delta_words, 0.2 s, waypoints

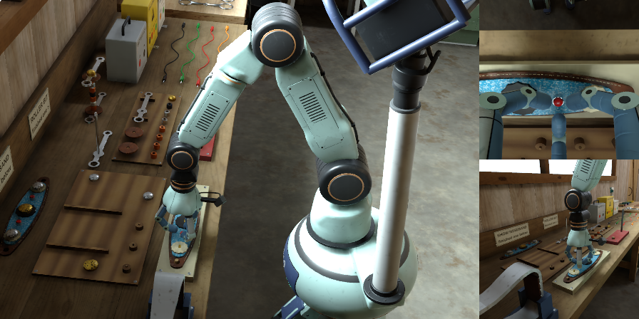R -61 1056 1134, 0 100 0, -56 0 -83, 20, tips 0 -19 132, 15 9 131, -16 9 132. Base. Camera 1090, 5 59 81, 100 -8 0

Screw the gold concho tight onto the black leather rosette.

R left 20 up 10 near 10 ccw 1 open 18t500488502i511506501m490506501 B500501500
